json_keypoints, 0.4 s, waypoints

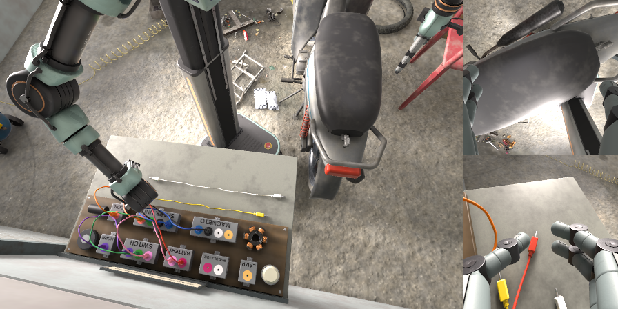R -15 -529 83, -78 -2 -63, -20 96 22, 23, tips 0 -21 145, 12 19 146, -12 20 146. L 501 326 221, 0 0 -100, 0 -100 0, 126, tips 0 75 145, 12 -74 147, -12 -74 147. Base. Camera 501 -447 844, -32 24 -91, 76 64 -10
{"right": {"points": [78.1, -526.5, 158.5, -11.3, -549.4, 78.8, -19.7, -508.3, 88.0], "thumb": [0.0, -20.7, 145.3], "index": [11.5, 19.3, 146.4], "middle": [-11.5, 19.5, 146.4]}, "left": {"points": [501.2, 325.7, 341.2, 501.1, 252.5, 221.2, 501.1, 398.6, 221.1], "thumb": [0.0, 75.1, 145.4], "index": [11.5, -74.1, 146.5], "middle": [-11.5, -74.1, 146.5]}, "base": [0.0, 0.0, 0.000]}

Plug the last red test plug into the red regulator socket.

{"right": {"points": [64.3, -546.5, 113.8, -23.0, -555.2, 29.2, -32.6, -517.2, 45.9], "thumb": [0.0, -20.8, 145.2], "index": [11.5, 19.2, 146.5], "middle": [-11.5, 19.8, 146.7]}, "left": {"points": [502.3, 325.6, 340.8, 501.9, 252.5, 220.8, 501.9, 398.6, 220.7]}}
